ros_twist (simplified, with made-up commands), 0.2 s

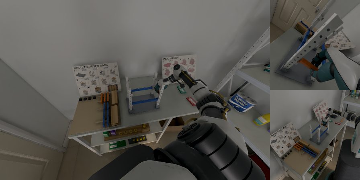R 409 -509 146, 15 13 -98, 44 88 18, 7, tips 15 36 124, 24 58 125, 7 58 125, -10 43 56, -22 41 51. Base. Camera 59 -50 712, 60 -37 -71, -53 -85 0

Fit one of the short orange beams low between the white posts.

twist: {linear: {x: -0.011, y: 0.018, z: 0.000}, angular: {x: 0.00, y: 0.01, z: -0.06}}
gripper: {position: 0.000}
thumb: {thumb_x: 0.000, thumb_y: 0.000, thumb_z: 0.000}
index: {index_x: 0.000, index_y: 0.000, index_z: 0.000}
middle: {middle_x: 0.000, middle_y: 0.000, middle_z: 0.000}
ring: {ring_x: 0.000, ring_y: 0.000, ring_z: 0.000}
little: {little_x: 0.000, little_y: 0.000, little_z: 0.000}
cmd_vel: {linear: {x: 0.000, y: 0.000}, angular: {z: 0.00}}
